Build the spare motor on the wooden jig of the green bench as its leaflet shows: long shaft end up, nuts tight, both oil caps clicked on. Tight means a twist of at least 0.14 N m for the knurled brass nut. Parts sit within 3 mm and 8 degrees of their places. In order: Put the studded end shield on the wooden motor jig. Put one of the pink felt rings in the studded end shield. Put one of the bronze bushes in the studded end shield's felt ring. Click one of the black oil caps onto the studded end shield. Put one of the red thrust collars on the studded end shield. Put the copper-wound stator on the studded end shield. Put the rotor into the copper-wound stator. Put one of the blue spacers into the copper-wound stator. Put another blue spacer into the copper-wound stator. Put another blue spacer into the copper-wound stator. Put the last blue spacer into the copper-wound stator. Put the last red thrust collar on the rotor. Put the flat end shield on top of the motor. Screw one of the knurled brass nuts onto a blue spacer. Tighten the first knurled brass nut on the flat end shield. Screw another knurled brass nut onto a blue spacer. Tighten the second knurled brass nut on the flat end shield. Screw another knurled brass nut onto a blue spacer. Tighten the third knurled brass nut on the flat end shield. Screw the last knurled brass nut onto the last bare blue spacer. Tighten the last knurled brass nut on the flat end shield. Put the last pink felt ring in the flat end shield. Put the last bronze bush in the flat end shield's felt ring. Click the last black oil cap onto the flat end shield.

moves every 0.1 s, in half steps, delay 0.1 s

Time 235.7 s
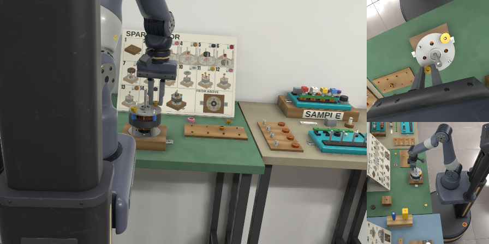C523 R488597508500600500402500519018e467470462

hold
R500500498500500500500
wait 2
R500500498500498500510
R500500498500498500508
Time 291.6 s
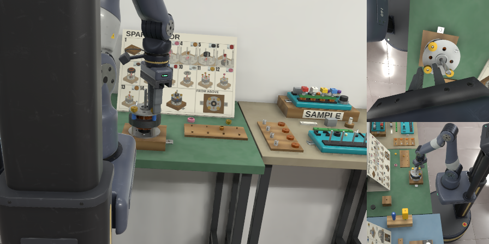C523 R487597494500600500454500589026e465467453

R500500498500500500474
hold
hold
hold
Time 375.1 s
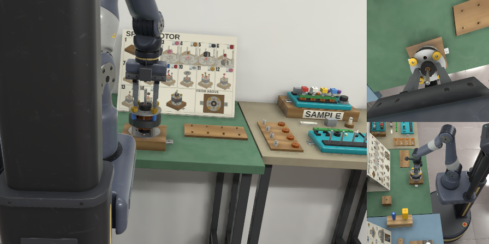C523 R480597501500600500600500502043e463468456

R500466500
R500444500
R500426498
R500416492
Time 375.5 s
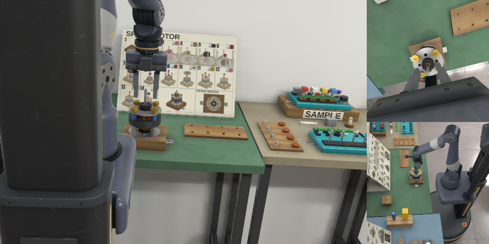C523 R480585501500600501600500502043e459465446

R501416484
R502424468
R502436458
R501456462
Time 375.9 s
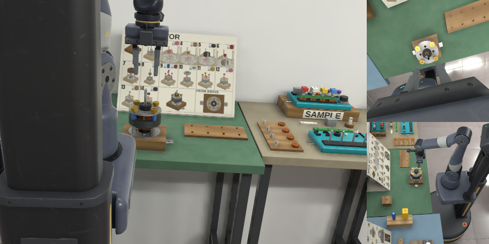C523 R480568495500600501600500502043e453464429

R501476472
R503490486
hold
hold
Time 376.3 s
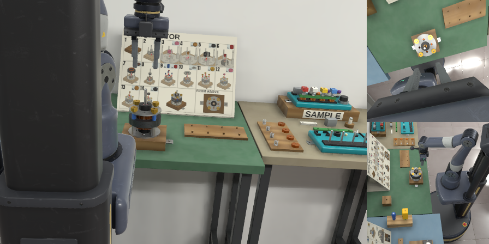C523 R481565491500600501600500502043e450464424

R500500500
hold
hold
hold
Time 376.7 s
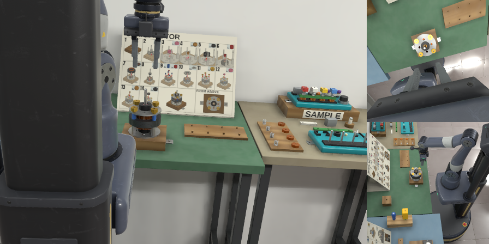C523 R481565491500600500600500502043e450464424

hold
hold
hold
hold
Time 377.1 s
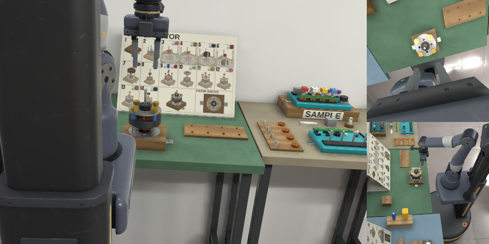C523 R481565491500600500600500502043e450464424

done
